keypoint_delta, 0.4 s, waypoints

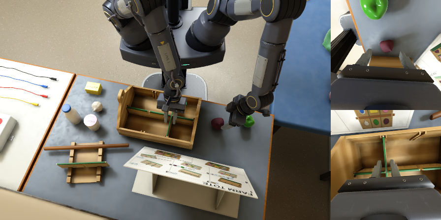R -12 1017 442, -8 94 -34, -97 0 23, 24. L 221 1008 445, -33 94 10, -27 1 -96, 81. Base. Camera 1892, -3 90 43, 100 3 0

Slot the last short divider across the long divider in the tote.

R472453483495501496489501509 L500500500499500500499500500 B500500500
